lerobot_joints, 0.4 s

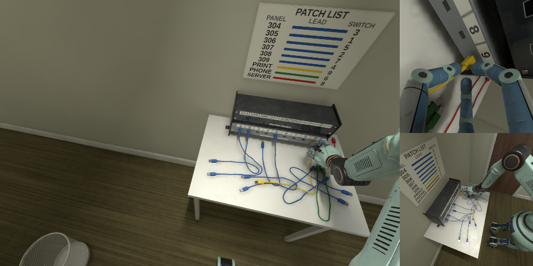R joints 25 46 109 -34 -41 73, 593 -208 86, 81 -2 -58, 29 -85 44, 18, tips 0 -17 147, 15 8 147, -15 8 147. Torso joints 266. Base. Camera 47 226 758, 61 13 -79, 21 -98 0
{"j1.pos": 25.2, "j2.pos": 46.2, "j3.pos": 108.8, "j4.pos": -33.6, "j5.pos": -41.0, "j6.pos": 73.1, "grip.pos": 13, "thumb_x.pos": 0.0, "thumb_y.pos": -17.0, "thumb_z.pos": 146.9, "index_x.pos": 15.1, "index_y.pos": 8.5, "index_z.pos": 146.6, "middle_x.pos": -14.7, "middle_y.pos": 8.4, "middle_z.pos": 147.0, "t1.pos": 265.7, "forward.pos": 0.0, "left.pos": 0.0, "turn_left.pos": 0.0}

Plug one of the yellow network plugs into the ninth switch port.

{"j1.pos": 25.3, "j2.pos": 46.4, "j3.pos": 108.8, "j4.pos": -33.6, "j5.pos": -41.1, "j6.pos": 73.0, "grip.pos": 5, "thumb_x.pos": 0.0, "thumb_y.pos": -11.0, "thumb_z.pos": 146.9, "index_x.pos": 9.7, "index_y.pos": 5.9, "index_z.pos": 146.5, "middle_x.pos": -9.7, "middle_y.pos": 5.4, "middle_z.pos": 147.0, "t1.pos": 265.7, "forward.pos": 0.2, "left.pos": 0.0, "turn_left.pos": 0.0}
